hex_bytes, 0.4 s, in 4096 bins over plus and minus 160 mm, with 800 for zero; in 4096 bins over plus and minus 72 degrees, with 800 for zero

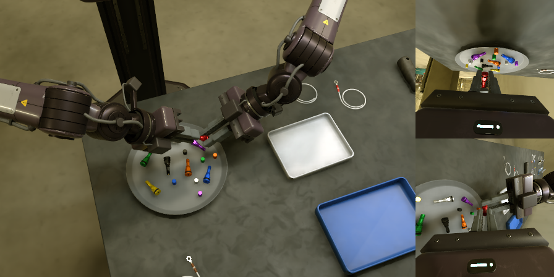R -28 728 408, 70 68 24, 69 -72 5, 9. L 7 756 420, -73 64 -24, 32 0 -95, 15. Base. Camera 824, 1 88 48, 100 -1 0

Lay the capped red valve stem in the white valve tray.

800800800800800800D1A800800800800800800FF7800800800
